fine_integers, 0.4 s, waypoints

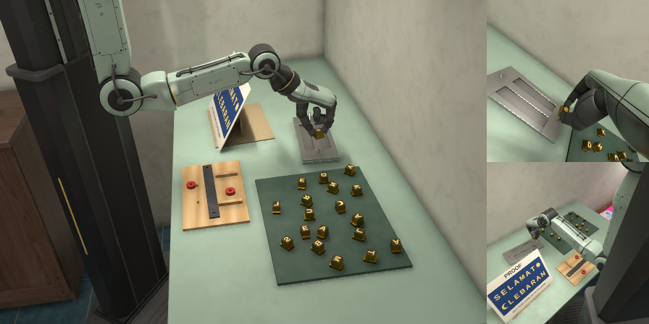R 429 300 90, 6 4 -100, 80 59 7, 5, tips 19 40 148, 21 74 149, 8 54 76, -13 51 67. Base. Camera 847 -740 757, -45 70 -56, 87 49 -8
42920,30005,8977,14064,27736,1000,461,1912,4010,14795,2108,7359,14924,833,5403,7554,-1344,5132,6694,0,0,0

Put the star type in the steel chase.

39807,39229,8899,15611,26767,1324,0,1959,4770,14589,2200,6638,14720,829,5405,7545,-1339,5050,6747,0,0,-1
